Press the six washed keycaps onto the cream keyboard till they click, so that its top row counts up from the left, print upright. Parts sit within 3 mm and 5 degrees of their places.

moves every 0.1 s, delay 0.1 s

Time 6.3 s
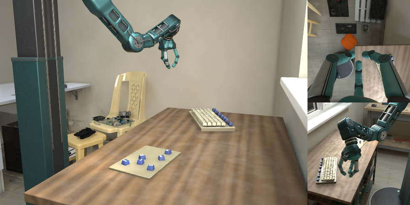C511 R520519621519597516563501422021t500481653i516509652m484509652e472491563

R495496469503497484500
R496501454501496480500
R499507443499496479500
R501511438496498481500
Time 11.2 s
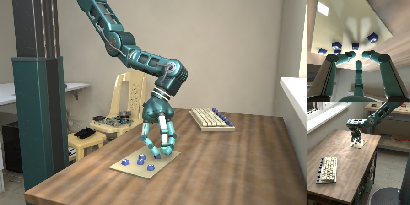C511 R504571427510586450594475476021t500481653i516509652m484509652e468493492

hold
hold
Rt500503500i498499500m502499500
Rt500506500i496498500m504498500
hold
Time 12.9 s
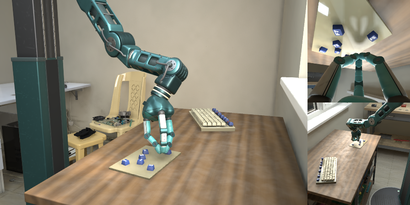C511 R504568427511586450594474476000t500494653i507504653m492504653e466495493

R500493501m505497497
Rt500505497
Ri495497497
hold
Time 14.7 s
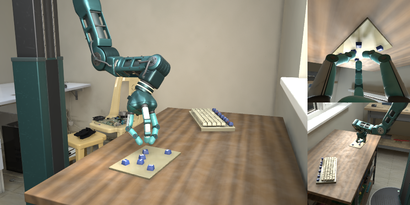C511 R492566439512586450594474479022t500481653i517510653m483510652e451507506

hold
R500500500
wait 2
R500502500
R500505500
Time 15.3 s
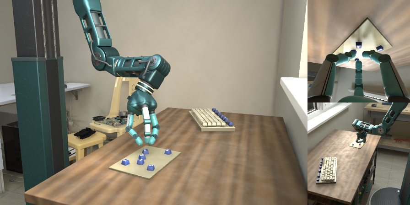C511 R492566439512586450594474479022t500481653i517510653m483510652e451507506

R500508500
R500510500
R501509500
R500507500
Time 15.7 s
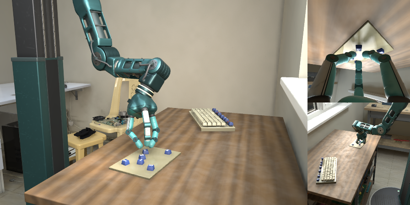C511 R492570439512586450594474479022t500481653i517510653m483510652e451507506

hold
hold
hold
R500500500t500505500i495497500m504498500
hold
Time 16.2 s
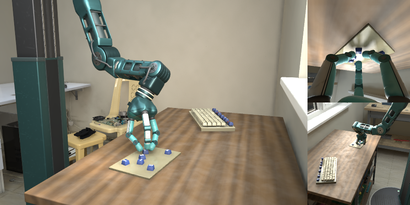C511 R492571439512586450594474479021t500482653i517510653m483510652e452507506

Rt500505500i495497500m504497500
Rt500505500i495497500m505497500
Rt500505500i495497500
Rt500505500i495497500m505497500
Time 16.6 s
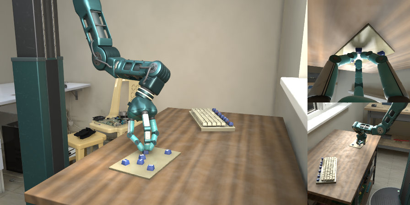C511 R492571439512586450594474479008t500488653i511506653m489507653e452507506

Rt500501500i499499499m505497500
Rm505497500
Rt500504498i494497497m502499498
Rt500507497i490494495m505497496
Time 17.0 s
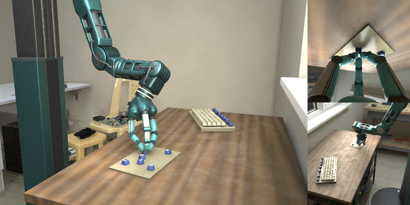C511 R492571439512586450594474479004t500489653i511506654m494504653e452507506

Rt500510495i486492493m508495494
Rt500512494i485491491m509495494
R500499500
R500497500
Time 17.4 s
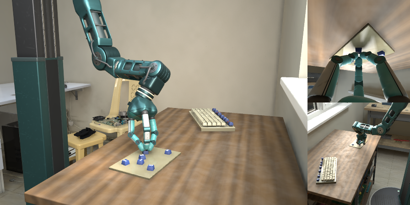C511 R492571439512586450594474479001t500489653i510506654m497502650e452507506

R500494500
R500491500
R500489500
R500489500
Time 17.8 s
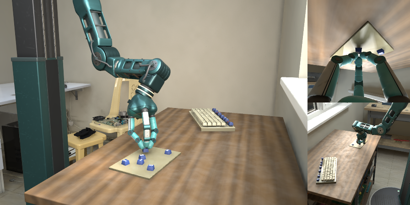C511 R492568439512586450594474479001t500489653i510506654m497502650e451507506

R500491500
hold
hold
hold
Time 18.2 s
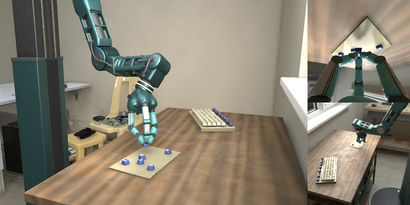C511 R492565439512586450594474479001t500489653i510506654m497502650e451507506

R501495501499499500500
R503489503498498499500
R507481508497495498500
R513475513498490497500
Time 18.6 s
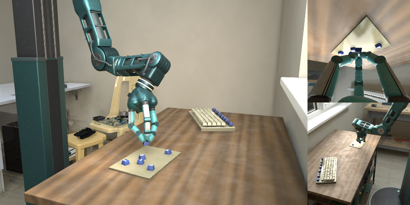C511 R493562440514585449594473481001t500489653i510506654m497502650e450508508

R522472521500483497500
R531471527502476498500
R537474532504470499500
R540477534506467499500
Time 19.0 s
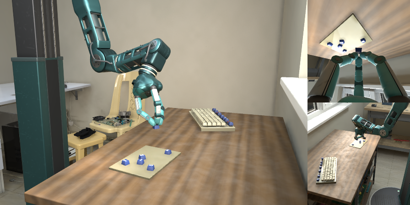C511 R504550450531584456595469509001t500489653i510506654m497502650e449509513

R541479535505465499500
R539481535504465500500
R538483536504465500500
R537484536503464500500
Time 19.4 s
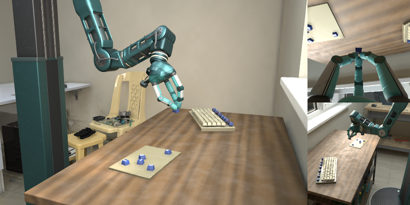C511 R522541466547587483579467552001t500489653i510506654m497502650e454508513

R534486536502464501500
R533486536501465501500
R531487535501465500500
R530487536500464500500
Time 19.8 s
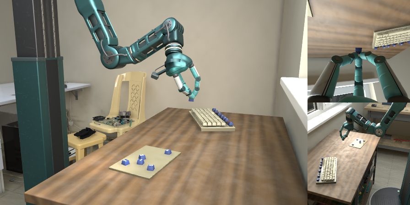C511 R537535483547588511543467584001t500489653i510506654m497502650e462504514

R529488536499464500500
R528488535498465500500
R527489534498466499500
R527489535498465498500
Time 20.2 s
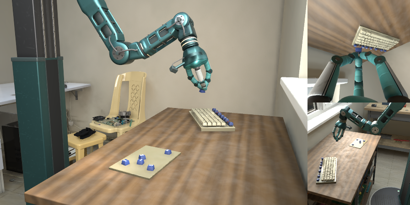C511 R548530499535588531494469595001t500489653i510506654m497502650e471500515

R527490535497465497500
R528491535496465497500
R528492536497465496500
R529493537498466496500
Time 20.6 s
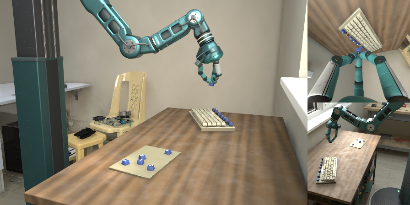C511 R560526514518589541446474580001t500489653i510506654m497502650e481492517

R530496536499467496500
R530498534500470496500
R524501526503478497500
R516505516505487499500
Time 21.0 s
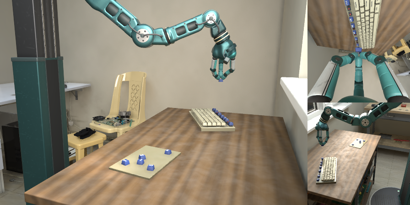C511 R572525530502589545414478547001t500489653i510506654m497502650e493480520

R509505508505495500500
R504504503504500501500
R501502500503501501500
hold
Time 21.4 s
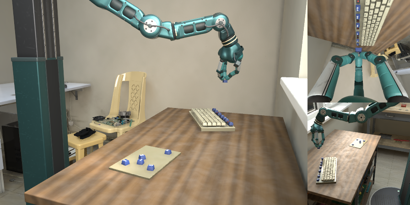C511 R575526533497586551411474538001t500489653i510506654m497502650e496475519

hold
hold
hold
R500504500e500504500
R500510500e500510500
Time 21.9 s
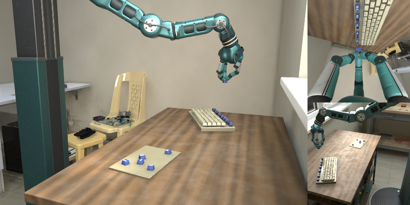C511 R575526533497586552411474538001t500489653i510506654m497502650e496476519

R500516500e500517500
R500522500e500521500
R500527500e499523500
R500526500e500522500
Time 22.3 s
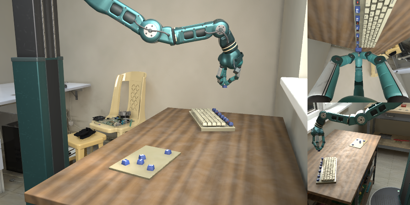C511 R575535533497586552411474538001t500489653i510506654m497502650e496484519

R500524500e500522500
R500521500e500522500
R500522500e500522500
R500521500e500522500
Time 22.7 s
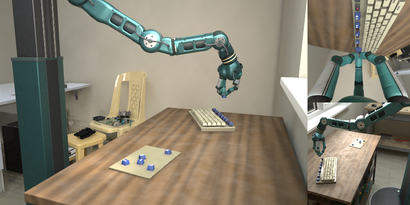C511 R575545533497586552411474538001t500489653i510506654m497502650e496494519

R500521500e500522500
R500521500e500522500
R500521500e500522500
R500521500e500522500
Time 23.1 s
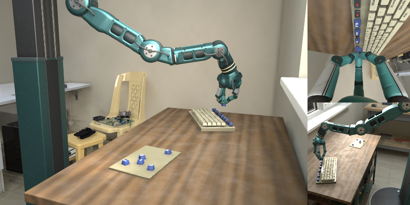C511 R575554533497586552411474538001t500489653i510506654m497502650e496503519

R500519500e500522500
R500513500e500519500
R500506500
hold
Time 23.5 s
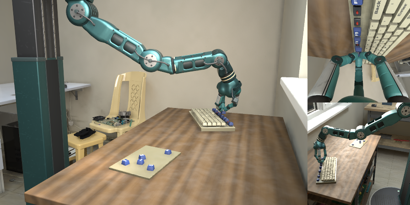C511 R575561533497586552412474538001t500489653i510506654m497502650e496511519

hold
hold
hold
hold
hold
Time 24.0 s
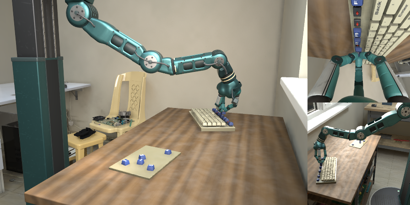C511 R575561533497586552411474538001t500489653i510506654m497502650e496510519

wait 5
R501503502
R501506503499500499500
R501508504
R501510503
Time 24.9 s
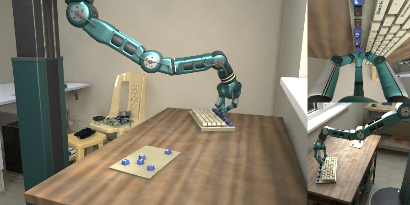C511 R576563534498586551411475539001t500489653i510506654m497502650e496511520

R501508501
R501505500
R500503500
R500503500
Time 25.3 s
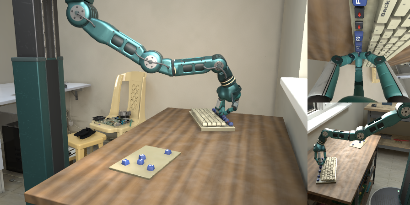C511 R576566535498586551411475539001t500489653i510506654m497502650e496510520

hold
R500502500
hold
hold
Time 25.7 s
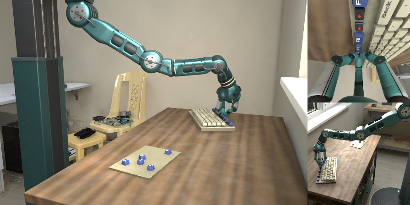C511 R576567535498586551411475539001t500489653i510506654m497502650e496510520

hold
R499503499
R499504499
R499505500
R499506500
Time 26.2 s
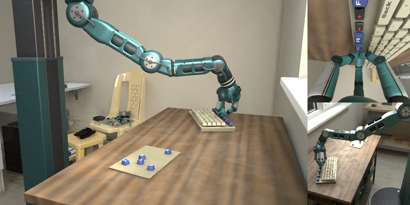C511 R576567535498586551411475539001t500489653i510506654m497502650e496510520

R499507499499499501500
hold
R499506499
hold
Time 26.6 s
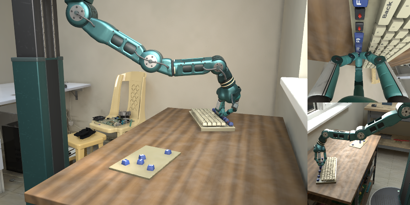C511 R576567535498586551411475538001t500489653i510506654m497502650e496510520

hold
R499505499t500510495i487492492m504498497
R499503499t500503497i494497496m497502500
R499501499t500495499i503502498m490506502
R499498499t500492499i506503499m488507503
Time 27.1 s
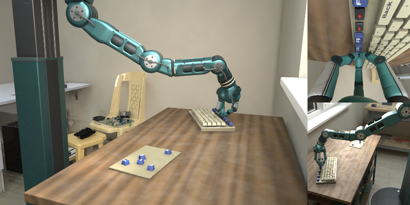C511 R576567535497586551411475538004t500488652i510506653m494504650e496510520

R499494499t500492500i507504499
R499491500i505503500
R497491498500500499500t500499500i502501500
R494492494499501498500m499501500
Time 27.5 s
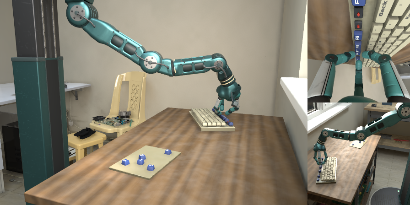C511 R575564534498586550411476538021t500480652i516509652m485509653e495511520

R486491484499505499500
R479490474500509500500
R472491461501514501500
R467493451501519503500
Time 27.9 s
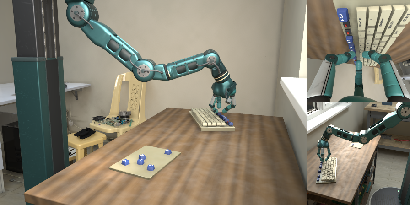C511 R567560523506587549416477550021t500481652i517510652m484509653e486522516

R464496447502522504500
R464498446502524504500
R464499446502525504500
R464499447502525504500
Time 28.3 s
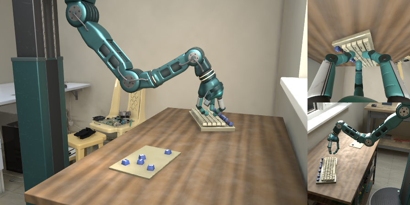C511 R552559500519586547440472575021t500481652i517510652m484509653e475530508

R464499447502526503500
R463500447501527502500
R462501448501528502500
R462501449501528502500
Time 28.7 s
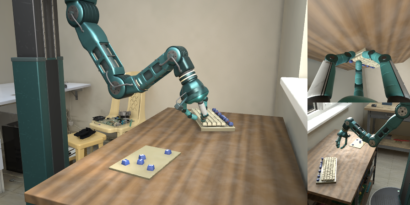C511 R537558477534586539475469591021t500481652i517510652m484509653e464535503

R461501450500529501500
R460502451500528501500
R459502452499528500500
R458503453499528500500
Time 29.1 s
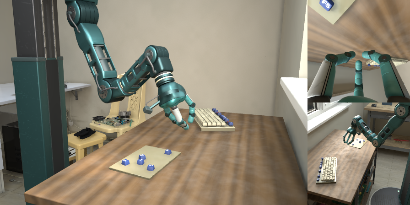C511 R520559455547586522515468594021t500481652i517510652m484509653e455538499

R458504454499528500500
R458505454498527500500
R459505455497526500500
R460507458497524500500
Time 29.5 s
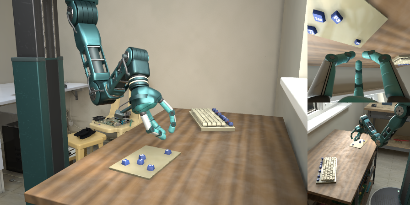C511 R502561435552585499550470581021t500481652i517510652m484509653e448539496

R466509465497520500500
R474511472497515501500
R485511482497509502500
R493509490498504502500
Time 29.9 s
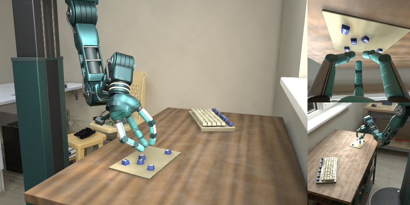C511 R491565422550585484568473568021t500481652i517510652m484509653e444540494

R497505496
hold
R500500500
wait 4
R500502500
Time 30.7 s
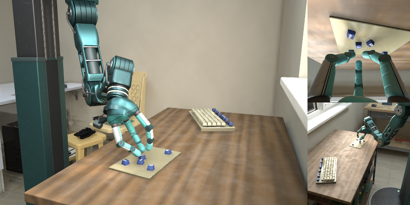C511 R490566421549586483569474568021t500481652i517510652m484509653e444540495

R500505500
R500508500500499500500
R500510500
R500509500
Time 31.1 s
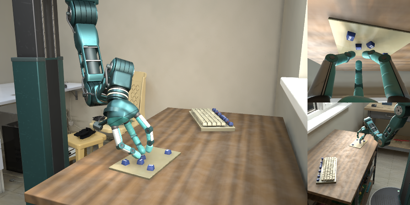C511 R490569421549586484568474569021t500481652i517510652m484509653e443540495

R500507500
hold
hold
Rt500502500i498499500m503499500
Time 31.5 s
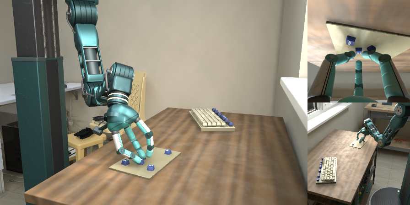C511 R490571421549586484568474569021t500481652i517510652m484509653e443541496

Rt500505500i497498500m504497500
Ri496498500
Rt500505500i496498500m505497500
Rt500504500i496498500m505497500
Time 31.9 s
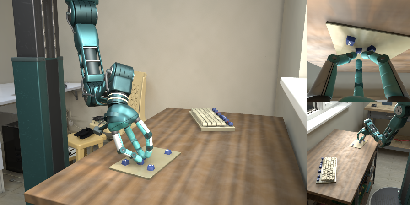C511 R490571421549586484568474569012t500486652i513507652m488507653e443541496

Rt500504500i496498500m505497500
Rt500505500i496498500m505497499
Rt500502500i498499500m505497499
Rt500503498i496498497m504498497
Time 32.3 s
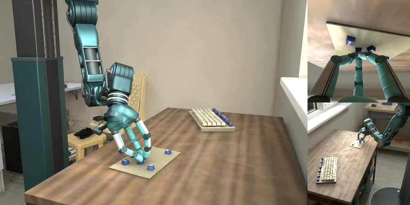C511 R490571421549586484568474569004t500489653i511506653m494504652e443541496

Rt500506496i492495495m507496495
Rt500509495i489494493m509495494
R500498500
R500495500
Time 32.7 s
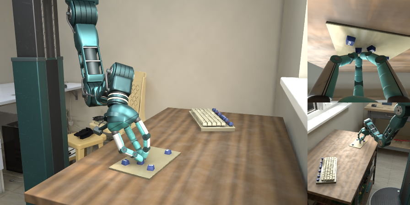C511 R490571421549586484568474569001t500489653i511506652m497502650e443541496

R500492500
R500489500
R500488500
R500489500
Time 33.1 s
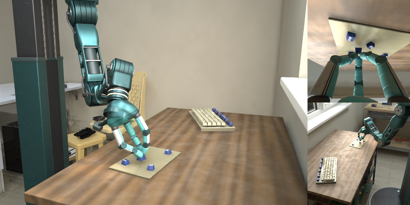C511 R490567421549586484568474569001t500489653i510506652m497502650e444540495

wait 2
R500500500
hold
R501499500
R502496503500501501500
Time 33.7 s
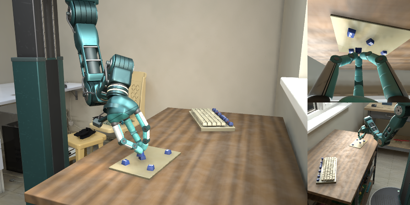C511 R490565421549586484568474569001t500489653i510506652m497502650e444540494

R505492506500501503500
R514489514500501503500
R524488522500501503500
R534489530
